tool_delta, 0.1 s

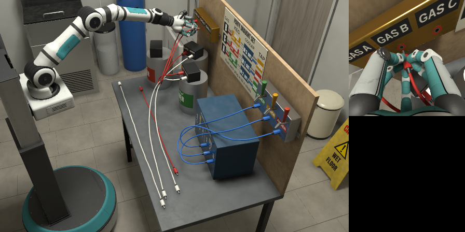R 119 1046 1885, 88 43 21, -35 88 -31, 14, tips 0 -15 143, 12 -4 142, 10 10 142, -11 11 142, -13 -4 141. Base. Camera 1452, 0 68 74, 100 0 0

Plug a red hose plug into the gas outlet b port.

R499497505496500496498t500521485i470510473m479476475r522476474l528510476 B500500500
